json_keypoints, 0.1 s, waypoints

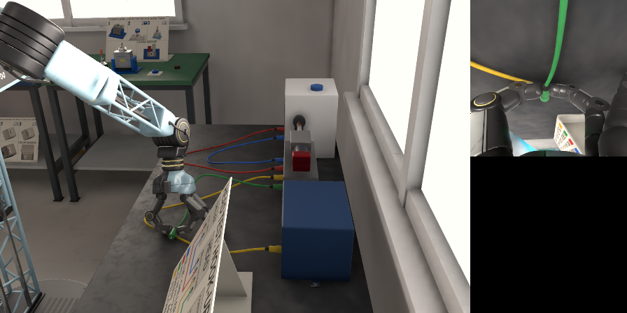R 628 -158 8, 4 -36 -93, 100 -4 6, 7, tips 0 -21 156, 30 123 158, 0 9 160, -30 126 156. Camera 910 -1201 749, -10 90 -43, 100 9 -4
{"arm": {"points": [623.2, -115.1, 119.5, 614.2, -157.8, 6.9, 641.2, -158.9, 8.4], "thumb": [0.0, -21.0, 156.3], "index": [30.3, 123.1, 158.5], "middle": [0.0, 9.4, 159.8], "ring": [-30.3, 125.9, 155.6]}}

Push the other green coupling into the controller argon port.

{"arm": {"points": [624.6, -115.4, 140.2, 619.7, -158.1, 27.7, 639.6, -159.0, 28.9], "thumb": [0.0, -0.6, 145.2], "index": [30.3, 125.5, 156.1], "middle": [0.0, -21.3, 136.5], "ring": [-30.3, 126.0, 155.5]}}
